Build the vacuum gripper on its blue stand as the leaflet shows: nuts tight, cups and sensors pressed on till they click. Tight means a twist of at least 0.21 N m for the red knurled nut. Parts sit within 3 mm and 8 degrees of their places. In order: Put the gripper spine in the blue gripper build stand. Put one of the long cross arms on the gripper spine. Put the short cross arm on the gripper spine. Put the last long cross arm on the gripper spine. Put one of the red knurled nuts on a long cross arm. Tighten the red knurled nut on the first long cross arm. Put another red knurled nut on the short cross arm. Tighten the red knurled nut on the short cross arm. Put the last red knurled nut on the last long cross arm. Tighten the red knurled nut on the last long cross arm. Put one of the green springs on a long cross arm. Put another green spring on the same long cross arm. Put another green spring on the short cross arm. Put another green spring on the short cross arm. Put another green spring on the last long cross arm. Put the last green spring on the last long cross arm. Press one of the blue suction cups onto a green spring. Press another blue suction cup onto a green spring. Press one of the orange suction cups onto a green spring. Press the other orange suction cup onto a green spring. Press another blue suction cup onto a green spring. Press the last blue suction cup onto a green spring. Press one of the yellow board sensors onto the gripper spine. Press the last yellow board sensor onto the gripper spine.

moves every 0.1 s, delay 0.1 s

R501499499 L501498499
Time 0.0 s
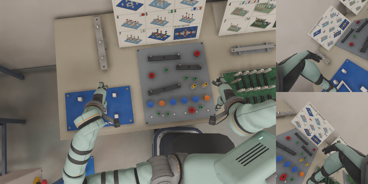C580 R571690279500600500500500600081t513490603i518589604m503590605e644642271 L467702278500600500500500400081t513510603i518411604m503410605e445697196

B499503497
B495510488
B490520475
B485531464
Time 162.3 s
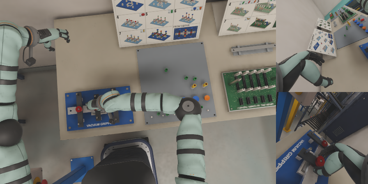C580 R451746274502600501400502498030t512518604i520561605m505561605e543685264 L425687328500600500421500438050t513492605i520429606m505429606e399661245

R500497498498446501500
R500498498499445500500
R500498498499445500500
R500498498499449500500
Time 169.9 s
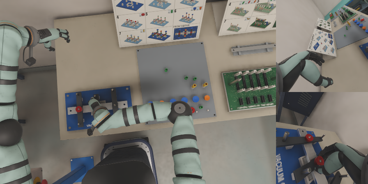C580 R450746274500600499454501589022t512523604i521557605m505558605e535694262 L425687328500600500421500438050t513492605i520429606m505429606e399661245

R499497499502538499500
R500497499502515499500
hold
Rt505513496
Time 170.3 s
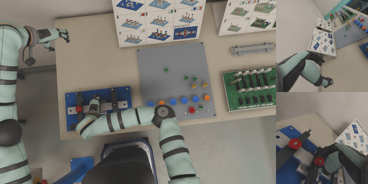C580 R450746274500600500507500600022t512522604i521557605m505558605e523697259 L425687328500600500421500438050t513492605i520429606m505429606e399661245

Rt504508498i498495499m500496499
Rt501504499i499498499m500498499
R500498499500499500500t499500500i501500500m500501500
R500498499500497500500t499500500i501501500
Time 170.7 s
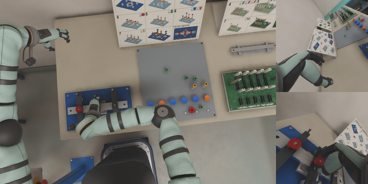C580 R450746274500600500507500600023t512521604i520557605m505557605e523696259 L425687328500600500421500438050t513492605i520429606m505429606e399661245

R500498499500496500500t500499500i500502500m500502500
R501499499500481500500t500498500i500503500m500502500
R501499499500460500500t500498500m500503500
R502499499500449500500t500498500m500501500
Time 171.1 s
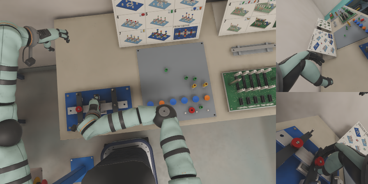C580 R450746274501600500492500600027t512520605i521559605m505560605e526696260 L425687328500600500421500438050t513492605i520429606m505429606e399661245

R502498500499446500500
R502498499499445500500t501498500i499500500e531479507
R501499499499444501500t501499500
R501498500499446501500
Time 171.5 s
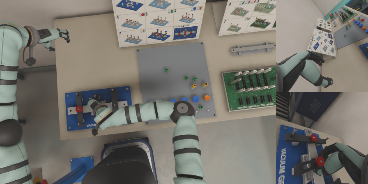C580 R450747274503600500416502554031t512517605i521561605m505561605e543688264 L426687328500600500421500438050t513492605i520429606m505429606e399661245

R501497501499450501500e500487503
R500498501499450501500
R499497500499448501500
R500497498498446501500
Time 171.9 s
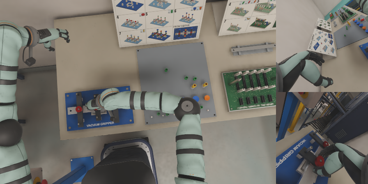C580 R450747275502600501402502478031t512517605i520561605m505561605e539687264 L425687328500600500421500438050t513492605i520429606m505429606e399661245

R500498498498445501500
R499498498499445500500
R499498498499445500500
R500498498499458500500
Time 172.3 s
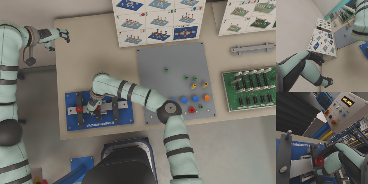C580 R450746274500600500451500413031t512517605i520561605m505561605e518689261 L425687328500600500421500438050t513492605i520429606m505429606e399661245

R500497497500480499500
R502497498501495499500
hold
hold
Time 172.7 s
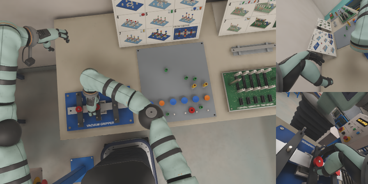C580 R450746274500600500477500403031t512517605i520561605m505561605e512688259 L425687328500600500421500438050t513492605i520429606m505429606e399661245

R501499499
Rt500503500i500497500m500498500
R500498498500501500500t500506500i500495500m500496500
R501498498500502500500
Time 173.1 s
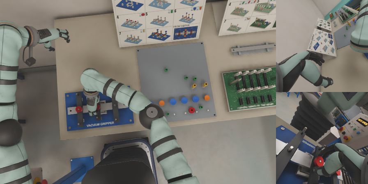C580 R450746274500600500477500403030t512518605i520560605m505560605e512688259 L425687328500600500421500438050t513492605i520429606m505429606e399661245

R502499499501503500500t500501500i500499500m500501500
R502499499501508500500t501506498i499498499m500499499
R502499499500526500500t502512497i499495499m500496499
R501499499500544501500t502515496i499493498m500494498e547504511
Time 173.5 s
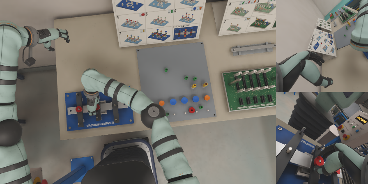C580 R450746274501600501465501406024t512521604i520557605m505558604e519689261 L425687328500600500421500438050t513492605i520429606m505429606e399661245

R502498498500552501500m500496499
R502498498500554501500t503515496i499492498m500496499
R501498498501554501500
R501498498501553501500
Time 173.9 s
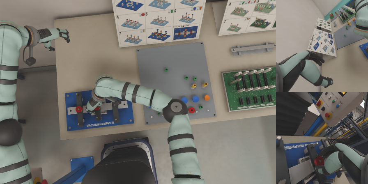C580 R450746275502600501409502460021t511523604i520557605m505556604e539687264 L425687328500600500421500438050t513492605i520429606m505429606e399661245

R501499497500549501500m500495498
R500499497499546501500e508503499
R500498497500547501500
R500498498501551501500
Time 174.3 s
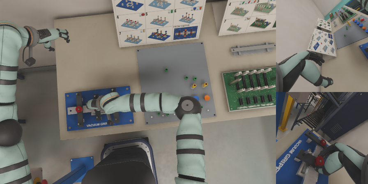C580 R450747274502600500403502524021t510523604i520557605m505556604e543683265 L425687328500600500421500438050t513492605i520429606m505429606e399661245

R499498498501554501500t506513497
R499498498501555501500
R499498498502555500500
R498498499502555499500
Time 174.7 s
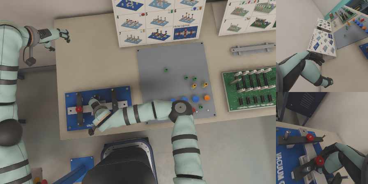C580 R451746274500600499460501592021t512523604i521557605m506556604e532693262 L426687328500600500421500438050t513492605i520429606m505429606e399661245

R498497499501542499500
R498497499501520499500
Rt505513496m499496499
R500497499501500500500t506512497i499493498
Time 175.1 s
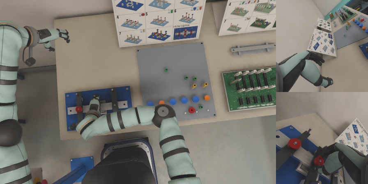C580 R450746274500600499507501600021t511522604i520557605m505556604e522696260 L425687328500600500421500438050t513492605i520429606m505429606e399661245

Rm500497499
hold
Rt502506499i499497500m500498500
R499498499501499500500t499500500i500499500m499500500
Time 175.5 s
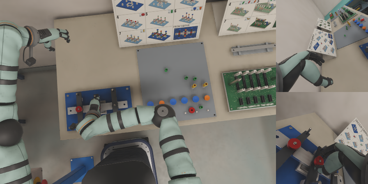C580 R450746274500600500507500600022t512522604i520557605m505556604e523696260 L425687328500600500421500438050t513492605i520429606m505429606e399661245

R499498499501497500500t500499500i500501500m500501500
R499498499500496500500t500499500i500501500m500502500
R500498499500484500500t501498500i500502500m500502500
R500499499500464499500t501497500i500503500m500503500e528494506
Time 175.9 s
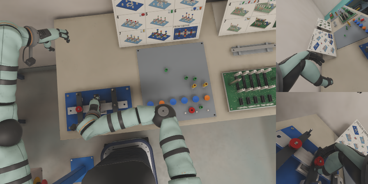C580 R450746274500600500500500600026t511520605i520559606m505558605e523696260 L425687328500600500421500438050t513492605i520429606m505429606e399661245

R501499499500451500500
R502498499499446500500t500498500i500501500
R502499499499445500500
R501499499499445501500t501499500m501500500
